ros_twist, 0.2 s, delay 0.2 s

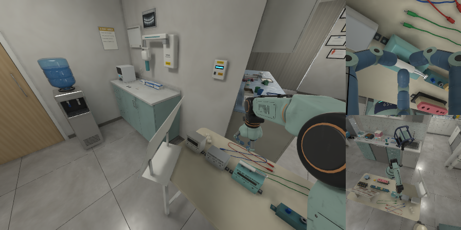R 531 -141 1059, 6 -18 -98, -61 -79 10, 20, tips 0 -18 133, 16 9 133, -15 9 133. Base. Camera 64 217 1521, 85 7 -52, 8 -100 0

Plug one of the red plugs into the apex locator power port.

twist: {linear: {x: 0.004, y: -0.236, z: -0.127}, angular: {x: -0.14, y: 0.32, z: -0.20}}
gripper: {position: 0.020}
thumb: {thumb_x: 0.000, thumb_y: 0.000, thumb_z: 0.000}
index: {index_x: 0.000, index_y: 0.000, index_z: 0.000}
middle: {middle_x: 0.000, middle_y: 0.000, middle_z: 0.000}
cmd_vel: {linear: {x: 0.000, y: 0.000}, angular: {z: 0.00}}
